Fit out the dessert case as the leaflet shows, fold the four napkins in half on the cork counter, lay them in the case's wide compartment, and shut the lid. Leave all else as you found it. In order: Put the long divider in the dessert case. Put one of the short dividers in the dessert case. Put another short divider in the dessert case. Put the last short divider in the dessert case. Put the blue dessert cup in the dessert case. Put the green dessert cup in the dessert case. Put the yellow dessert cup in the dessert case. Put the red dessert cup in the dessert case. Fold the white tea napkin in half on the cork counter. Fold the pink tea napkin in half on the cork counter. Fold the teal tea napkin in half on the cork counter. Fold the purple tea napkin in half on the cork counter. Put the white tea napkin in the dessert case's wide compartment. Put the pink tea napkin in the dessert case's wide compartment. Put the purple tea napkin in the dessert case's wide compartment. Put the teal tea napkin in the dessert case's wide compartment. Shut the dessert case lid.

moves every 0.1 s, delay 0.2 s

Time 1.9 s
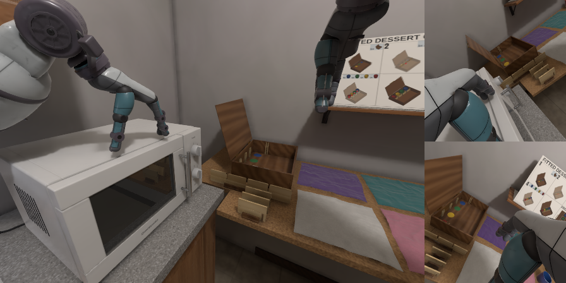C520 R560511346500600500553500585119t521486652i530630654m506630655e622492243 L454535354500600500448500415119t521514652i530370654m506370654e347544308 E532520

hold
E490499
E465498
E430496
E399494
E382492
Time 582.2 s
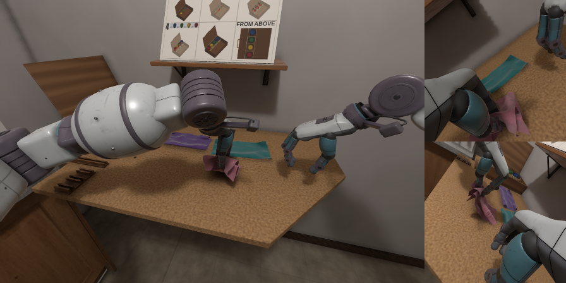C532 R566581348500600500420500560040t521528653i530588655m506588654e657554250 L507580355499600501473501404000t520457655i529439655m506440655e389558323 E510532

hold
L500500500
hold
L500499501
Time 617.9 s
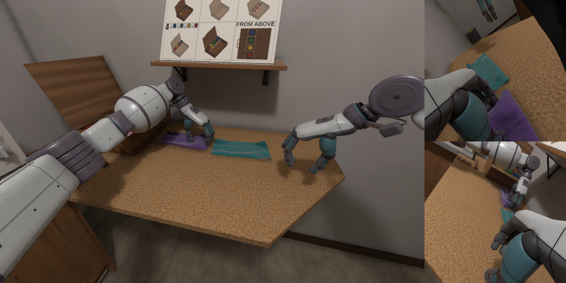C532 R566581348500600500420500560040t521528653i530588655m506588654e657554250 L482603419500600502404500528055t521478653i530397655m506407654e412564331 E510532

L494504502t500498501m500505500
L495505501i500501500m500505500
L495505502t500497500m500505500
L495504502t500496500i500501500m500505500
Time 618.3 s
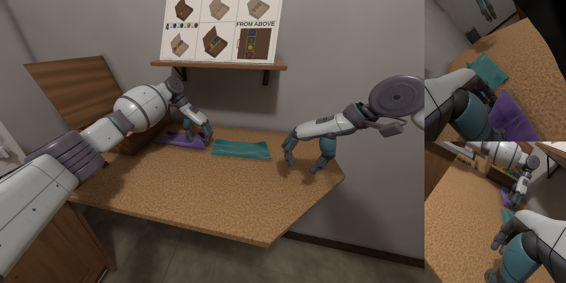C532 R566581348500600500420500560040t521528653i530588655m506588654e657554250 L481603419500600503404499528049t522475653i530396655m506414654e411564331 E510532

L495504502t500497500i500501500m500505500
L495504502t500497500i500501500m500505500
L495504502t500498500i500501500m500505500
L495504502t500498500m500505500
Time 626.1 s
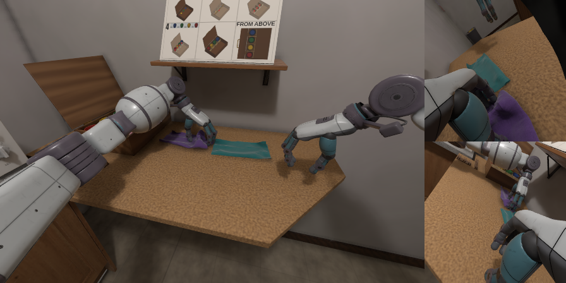C532 R566581348500600500420500560040t521528653i530588655m506588654e657554250 L484603418500600502404500528071t521488653i530395654m506397654e412565331 E510532

L500494500t500498500
L499493500t500499500
hold
hold
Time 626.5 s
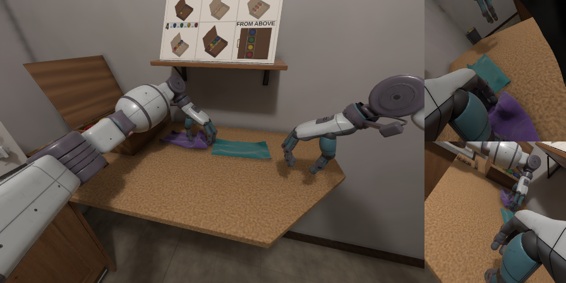C532 R566581348500600500420500560040t521528653i530588655m506588654e657554250 L484602418500600502404499528070t521487653i530397654m506397654e412565331 E510532

hold
hold
hold
Le496491501
L501499500e493483501
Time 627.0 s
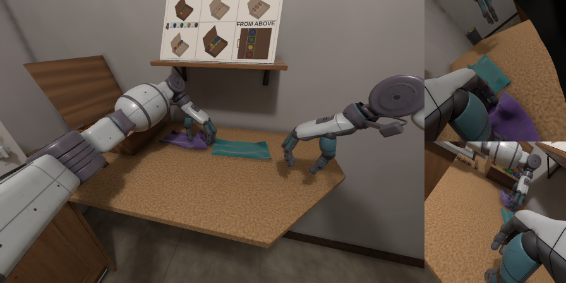C532 R566581348500600500420500560040t521528653i530588655m506588654e657554250 L483601418500600502404500528069t521487653i530397654m506397654e412564331 E510532

Le492478501
Le493479501
Le493479500
Le494479500
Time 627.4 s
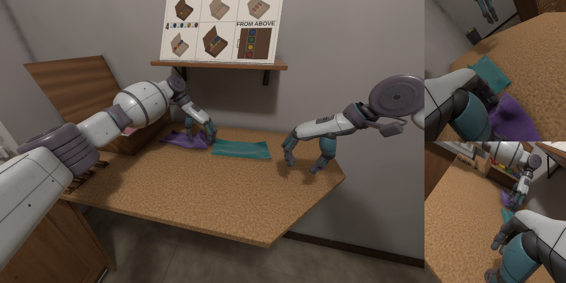C532 R566581348500600500420500560040t521528653i530588655m506588654e657554250 L484601418500600502404499528069t521487653i530397654m506397654e410559331 E510532

Le496478501
Le497477501
L500500500e498478501
Le498479499
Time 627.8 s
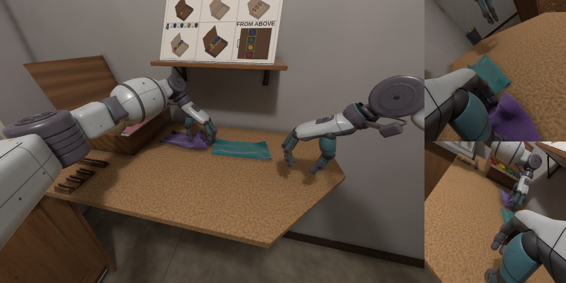C532 R566581348500600500420500560040t521528653i530588655m506588654e657554250 L484601418500600502404499528069t521487653i530397654m506397654e408550331 E510532

Le500480500
Le501480500
hold
hold
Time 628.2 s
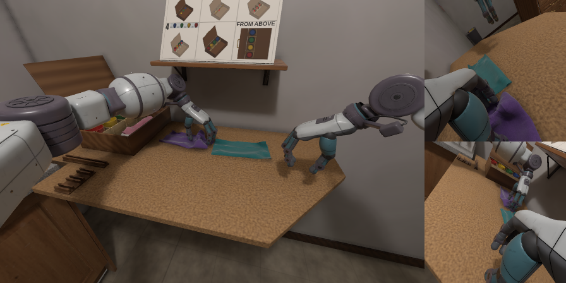C532 R566581348500600500420500560040t521528653i530588655m506588654e657554250 L483601418500600502404499528069t521487653i530397654m506397654e407541331 E510532

hold
hold
L500499499503499499500t500503500i500498500m500498500
L499497498506499498500
L498494497511499497500
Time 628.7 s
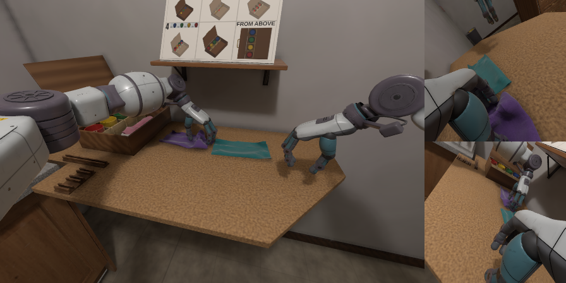C532 R566581348500600500420500560040t521528653i530588655m506588654e657554250 L483601418500600502404500528069t521487653i530397654m506397654e408538331 E510532

L497493496514499496500t500501500
L495492496515499495500e462494483
L494490495515499495500
L493488495515499495500
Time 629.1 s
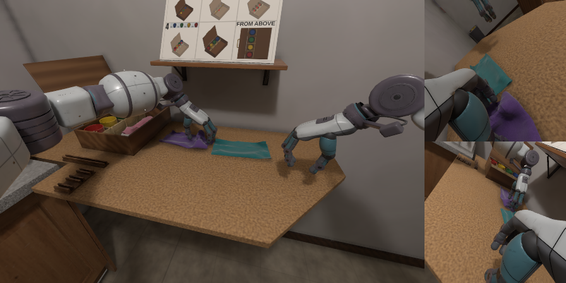C532 R566581348500600500420500560040t521528653i530588655m506588654e657554250 L483599418503599516404499527074t521489653i530395654m506395654e397537327 E510532

L492487496514499495500
L488489499511499496500
L484492501508499497500
L480496505
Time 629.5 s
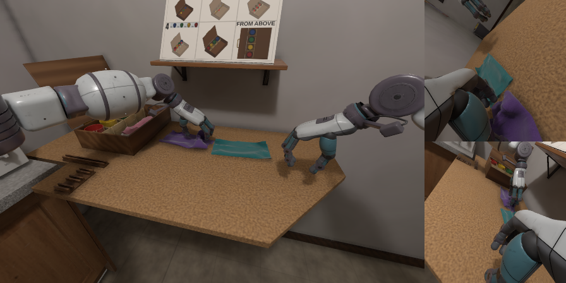C532 R566581348500600500420500560040t521528653i530588655m506588654e657554250 L480594417509593536403500525074t521489653i530395654m506395654e383536320 E510532

L478499507e492500495
L477500509499499500500
L476500509499499501500
L476500509
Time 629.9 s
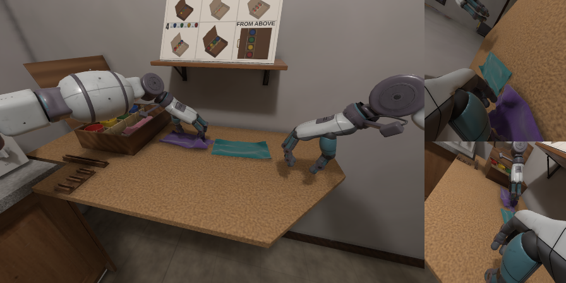C532 R566581348500600500420500560040t521528653i530588655m506588654e658554250 L473592419511590543403500524074t521489653i530395654m506395654e377536316 E510532

L476501509498500501500
L478502509496499501500e502499501
L481503510493499502500e509496505
L484504511490500503500
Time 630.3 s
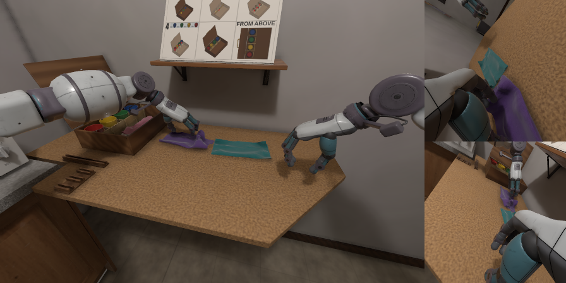C532 R566581348500600500420500560040t521528653i530588655m506588654e657554250 L463592422510590542403500523074t521489653i530395654m506395654e375538315 E510532

L487506511488500503500
L488507511487500503500
L489508510486500504500
L492508509486500504500
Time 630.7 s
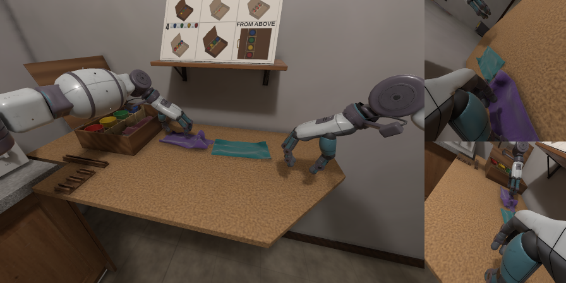C532 R566581348500600500420500560040t521528653i530588655m506588654e657554250 L456594426507595530403500523074t521489653i530395654m506395654e381537319 E510532

L495508507486500504500
L497506505488500504500
L499505503491500503500
L500503501495499502500
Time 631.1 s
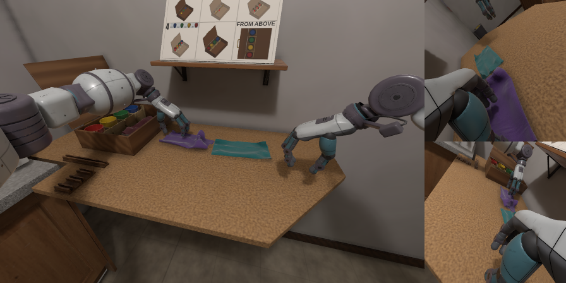C532 R566581348500600500420500560040t521528653i530588655m506588654e657554250 L452597428504599513403501523074t521489653i530395654m506395654e396539327 E510532

hold
hold
hold
L500503500500501500500
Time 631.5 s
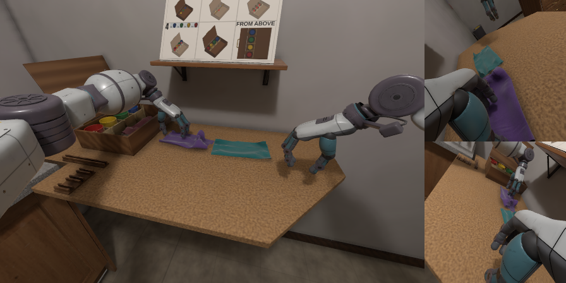C532 R566581348500600500420500560040t521528653i530588655m506588654e657554250 L451599429501600502403501522074t521489653i530395654m506395654e404540330 E510532

L499507500
L499508500
L499507501
L499504501
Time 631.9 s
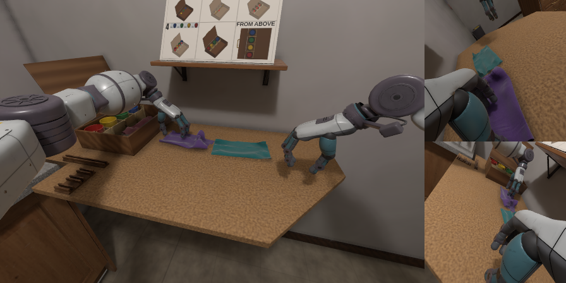C532 R566581348500600500420500560040t521528653i530588655m506588654e657554250 L451600429501600502403501523074t521489653i530395654m506395654e405541331 E510532

L500503500
hold
L500501500
hold
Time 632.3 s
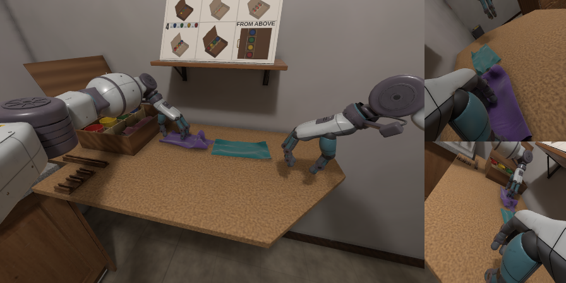C532 R566581348500600500420500560040t521528653i530588655m506588654e657554250 L451602429501600502403501523074t521489653i530395654m506395654e405542331 E510532

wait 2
L500501500
L500503500
L500504500
L500504500
L500503500
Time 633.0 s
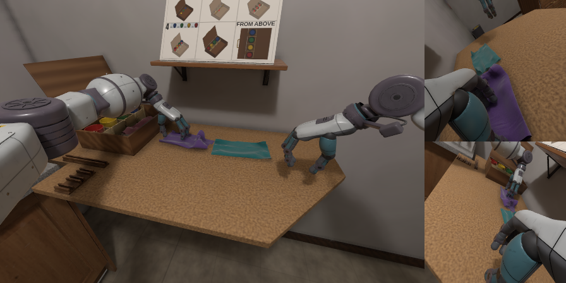C532 R566581348500600500420500560040t521528653i530588655m506588654e657554250 L451603429501600502403501523074t521489653i530395654m506395654e405542331 E510532

L500504500
hold
hold
hold
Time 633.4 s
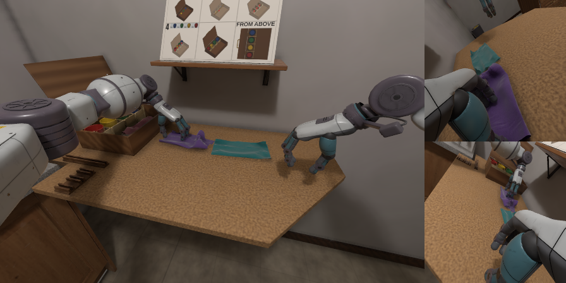C532 R566581348500600500420500560040t521528653i530588655m506588654e657554250 L451603429501600502403500523074t521490653i530395654m506395654e405543331 E510532

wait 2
L500504500
hold
Lt500496500i500504500m500503500
L502504500t500495500i500506500m500505500
L503504499
L504504499i500505500m500505500
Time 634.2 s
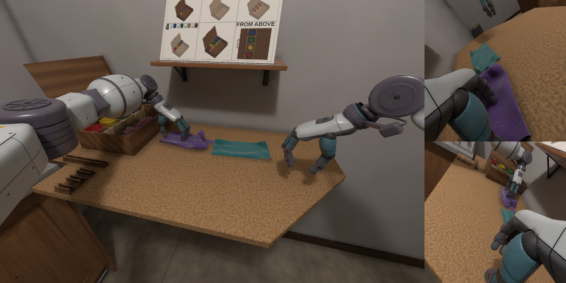C532 R566581348500600500420500560040t521528653i530588655m506588654e657554250 L451603429500600502403500523074t521490653i530396654m506396654e405543331 E510532

L504503499i500505500m500505500
L505504499i500505500m500505500
L505504499500500500500i500505500m500505500
L505504499i500505500m500505500
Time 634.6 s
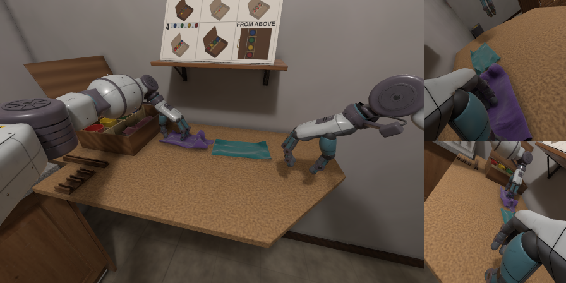C532 R566581348500600500420500560040t521528653i530588655m506588654e657554250 L452603429500600502403500523068t521490653i530401654m506402654e405543331 E510532

L504503499t501494500i500504500m500505500
L504504500t500494500i500504500m500505500
L504504500i500504500m500505500
L504504499t500494500m500505500
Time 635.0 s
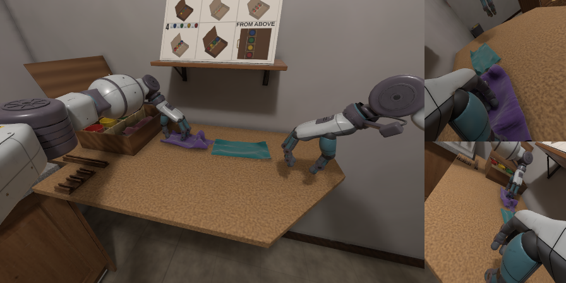C532 R566581348500600500420500560040t521528653i530588655m506588654e657554250 L454603429500600502403500523060t521488653i530407654m506407654e405543331 E510532

L504504499t500493500i500503500m500505500
L504504499i500503500m500505500
L505503499t501492500i500503501m500505500
L505504499i500503501m500505500
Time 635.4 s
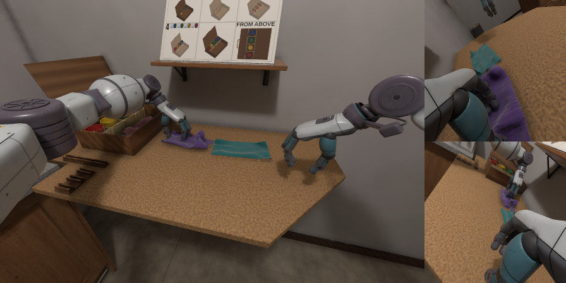C532 R566581348500600500420500560040t521528653i530588655m506588654e657554250 L455603428500600502403499523054t521486653i530411654m506414654e405543331 E510532

L505504499t501492500i500503501m500505500
L504504499t500492500i500504500m500505500
L504504500i500504500m500505500
L504504500t500491499i500504500m500505500
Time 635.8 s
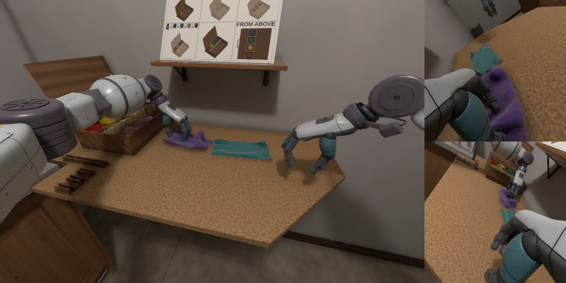C532 R566581348500600500420500560040t521528653i530588655m506588654e657554250 L456603428500600502403499523043t521482653i530418654m506421654e404543331 E510532

L505504499t500490499i500504500m500505500
L505504499t500490499i500504500m500505500
L504503499t501492500i500504500m500505500
L504503499t501492500i500504500m500505500
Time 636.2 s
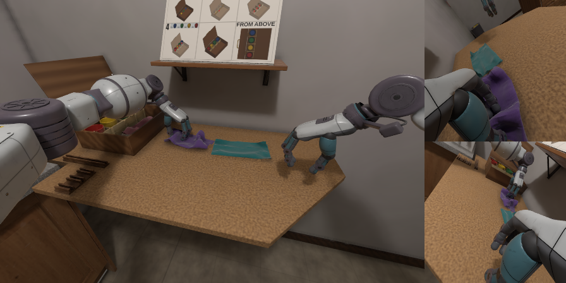C532 R566581348500600500420500560040t521528653i530588655m506588654e657554250 L458603427500600502403499523032t521477653i530424654m506427654e405543331 E510532

L504504499t501492500i500504500m500505500
L505504499t501490499i500504500m500505500
L505504499t501488499i500504500m500505500
L506504499t501488499i500504500m500505500
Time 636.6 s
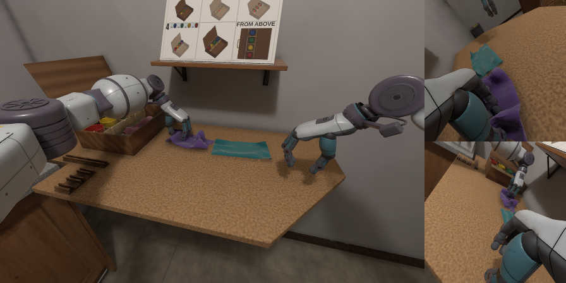C532 R566581348500600500420500560040t521528653i530588655m506588654e658554250 L459603427500600502403499523025t521476654i530428654m506433655e404542331 E510532

L506503499t501489499i500504500
L506504499t501489499i500504500
Lt500490499i500505500
L503503499t500490499i500505500
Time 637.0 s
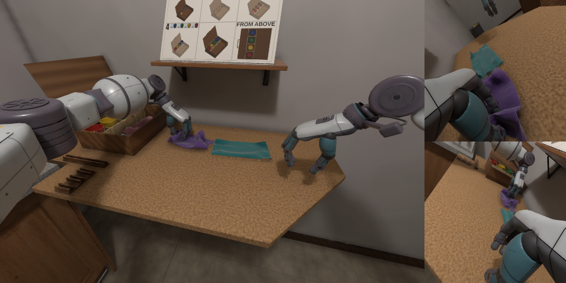C532 R566581348500600500420500560040t521528653i530588655m506588654e658554250 L461603427499600503403499523014t521470654i530433654m506439655e405542331 E510532

Lt500489499
L502504500t501489499
Lt501489499
Lt501489499
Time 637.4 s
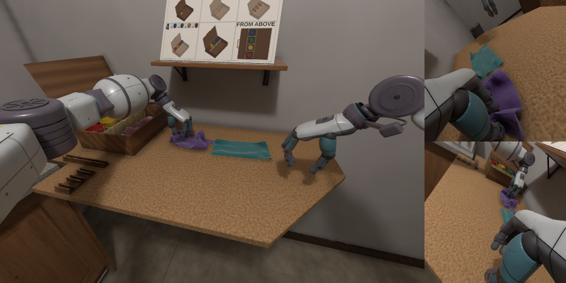C532 R566581348500600500420500560040t521528653i530588655m506588654e658554250 L461603427499600503403499523007t521465654i530437655m506439655e405542331 E510532

Lt501488499
Lt501487499
Lt501486498
Lt500485498
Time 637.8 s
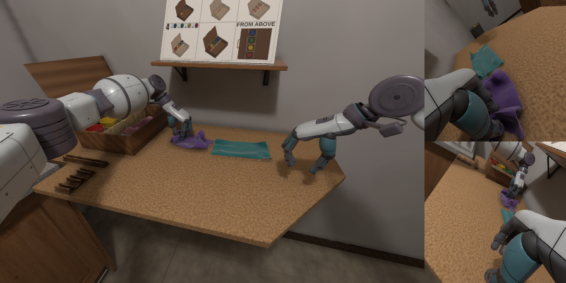C532 R566581348500600500420500560040t521528653i530588655m506588654e658554250 L461603427499600503403499523003t521462655i530439654m506439655e405542331 E510532

Lt501488497i500502499
Lt501483496i500506498m500503499
Lt502478493i500510496m500505497
Lt502475492i499511496
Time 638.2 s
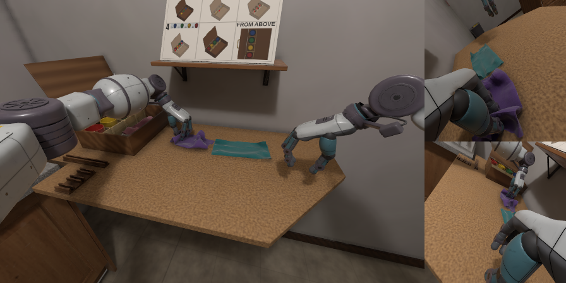C532 R566581348500600500420500560040t521528653i530588655m506588654e658554250 L461603427499600503403499523000t521459656i530438655m506439655e405542331 E510532

hold
Lm501504498
hold
hold
hold
